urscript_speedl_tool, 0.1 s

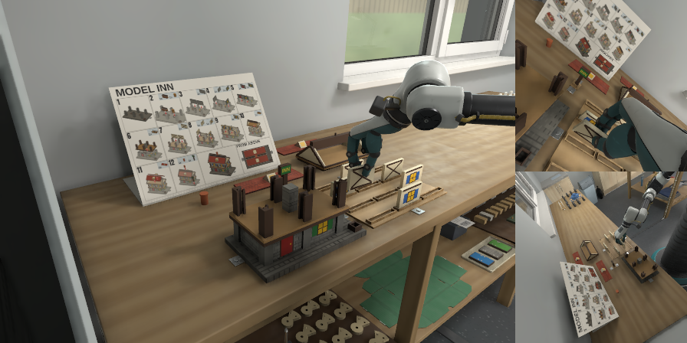R 229 303 702, 0 100 0, -55 0 83, 4, tips 15 38 125, 23 57 125, 7 57 126, -10 40 61, -21 39 55. Base. Camera 400, -1 40 92, 100 2 0

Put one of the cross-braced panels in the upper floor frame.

speedl(in_tool([0.185, 0.026, -0.146, 0.03, -0.08, 0.00]), a=5)
rq_move(255)
set_thumb([0.000, 0.000, 0.000])
set_index([0.000, 0.000, 0.000])
set_middle([0.000, 0.000, 0.000])
set_ring([0.000, 0.000, 0.000])
set_little([0.000, 0.000, 0.000])
set_base([0.000, 0.000, 0.00])
